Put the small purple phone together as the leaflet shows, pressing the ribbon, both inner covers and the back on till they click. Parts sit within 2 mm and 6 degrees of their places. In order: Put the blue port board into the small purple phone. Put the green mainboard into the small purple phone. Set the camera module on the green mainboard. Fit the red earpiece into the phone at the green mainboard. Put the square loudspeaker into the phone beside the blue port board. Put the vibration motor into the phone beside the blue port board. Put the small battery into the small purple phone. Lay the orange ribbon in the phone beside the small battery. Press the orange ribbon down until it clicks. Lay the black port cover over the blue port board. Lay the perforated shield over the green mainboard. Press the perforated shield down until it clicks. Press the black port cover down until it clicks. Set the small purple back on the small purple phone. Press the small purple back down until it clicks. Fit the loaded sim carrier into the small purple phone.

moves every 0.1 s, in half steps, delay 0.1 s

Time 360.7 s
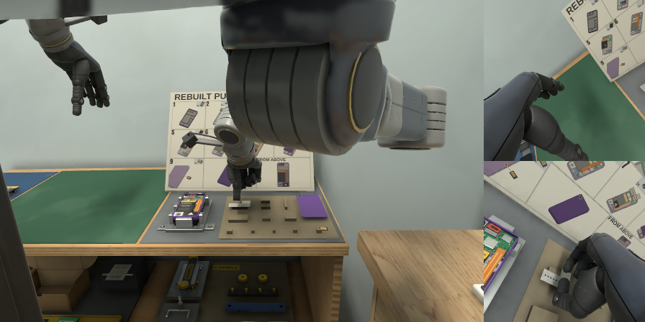C518 R495585433500600500513500599001t518534604i519558604m506543572r490540565l479539558e562527371 L417525426500600500494500400096t515512623i521394624m504394625r487393622l472396602e347500370

hold
R499500498
R499508498
R501518497
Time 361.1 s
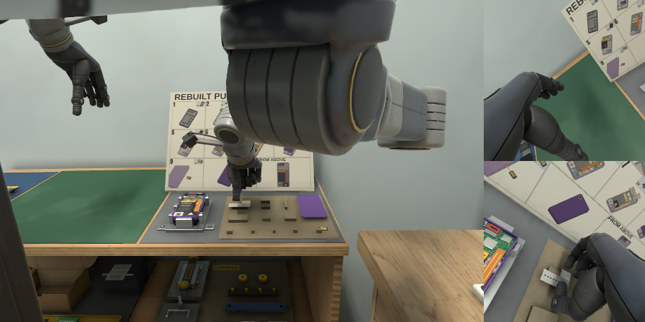C518 R495585433500600500513500599011t518528606i518566608m506543574r490540566l478539560e562527371 L417525426500600500494500400096t515512623i521394624m504394625r487393622l472396602e347500370

R501522497
R501520497
R501518497
R501512497
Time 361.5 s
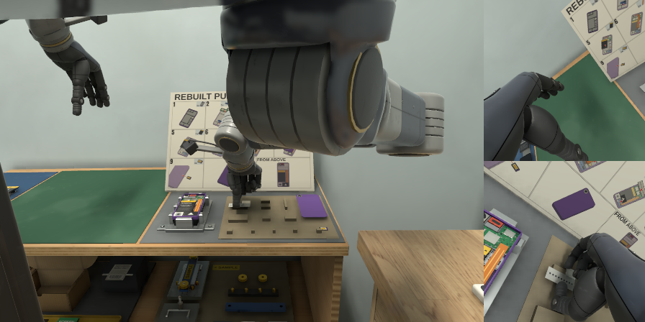C518 R495590433500600500514500599011t518528606i518566608m506543574r490540566l478539560e561530370 L417525426500600500494500400096t515512623i521394624m504394625r487393622l472396602e347500370

R502506499
R502504499
hold
hold
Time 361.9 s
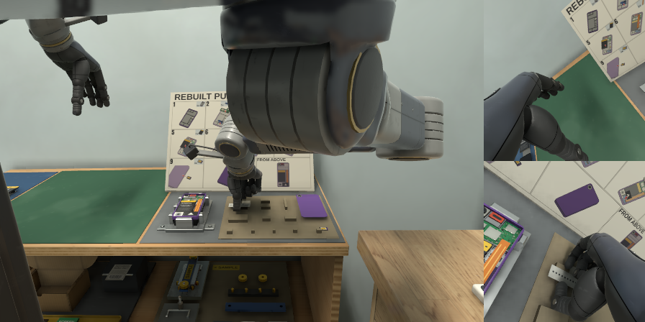C518 R495592433500600500513500599011t518528606i518566607m506543574r490540566l478539560e561531370 L417525426500600500494500400096t515512623i521394624m504394625r487393622l472396602e347500370

Rt500504500i500496501
Rt500505500
Rt500502500i499500500
Rt500502499i500498499m500500499r500500499l501500499
Rt500502498i500497498m500500497r500500497l501500497
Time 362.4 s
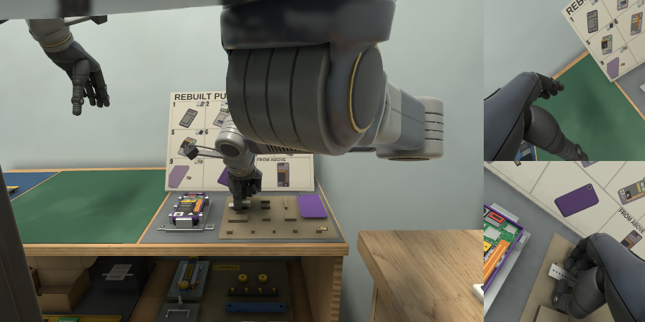C518 R495592433500600500513500599006t518532606i518563608m506543574r490540566l478539560e561531370 L417525426500600500494500400096t515512623i521394624m504394625r487393622l472396602e347500370

R499500498
Rt500503499m500500497r500500497l501500497
Ri500497499m500500497r500500497l501500498
Rm500500497l500500498
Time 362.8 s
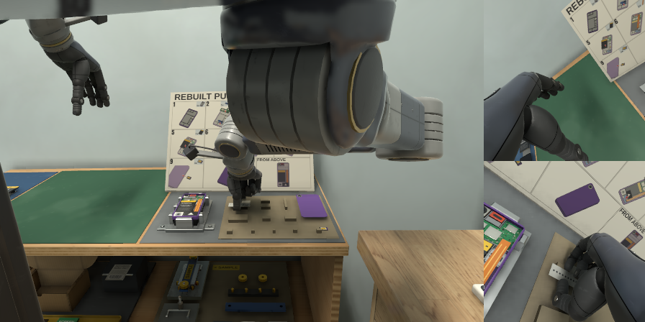C518 R495592433500600500513500599005t518532606i518562607m506543571r490540562l479539556e561531370 L417525426500600500494500400096t515512623i521394624m504394625r487393622l472396602e347500370

Rm500500497r500500497l500500498
Rm500500497r500501498l500501498
Rm500500497r500501498
hold
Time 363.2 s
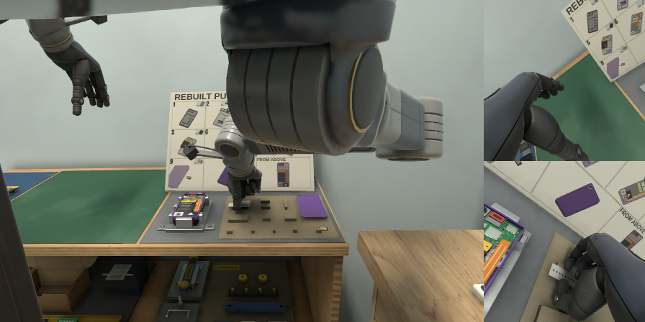C518 R495592433500600500513500599005t518532606i518562607m506543567r490540559l479540554e561531370 L417525426500600500494500400096t515512623i521394624m504394625r487393622l472396602e347500370

Rm500501498r499501499l500501499
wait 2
R501498497r500501499e499494503
R501494497e501490504
R501490497
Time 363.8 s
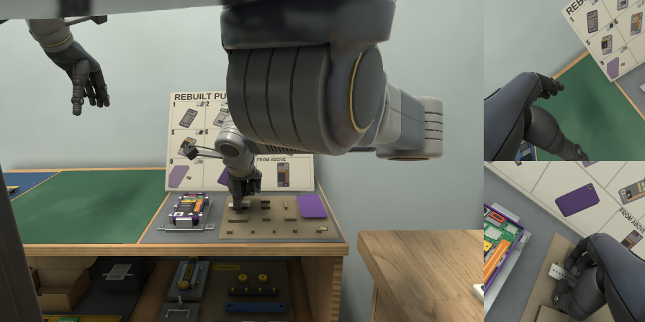C518 R495592433500600500513500599006t518532606i518562607m506544564r490541558l478541553e561531370 L417525426500600500494500400096t515512623i521394624m504394625r487393622l472396602e347499370

R502484499
R502480499
R499478498
R499478498
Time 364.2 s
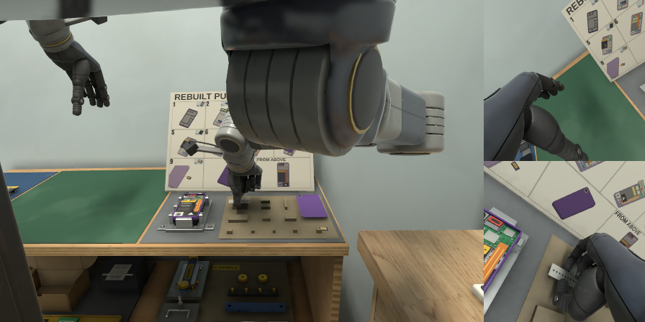C518 R495589433500600500513500599006t518532606i518562607m506544564r490542557l478541552e561529370 L417525426500600500494500400096t515512623i521394624m504394625r487393622l472396602e347500370

R501486497
R501492497
hold
hold
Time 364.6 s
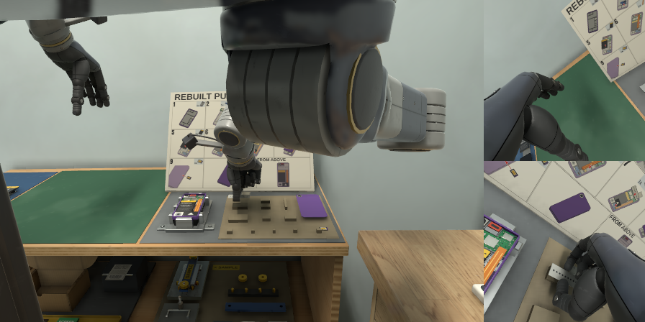C518 R495586433500600500513500599006t518532606i518562607m506544564r490542557l478541552e562528371 L417525426500600500494500400096t515512623i521394624m504394625r487393622l472396602e347500370

hold
R487488499500498500500
R469478501
R448476501500498500500e466486535
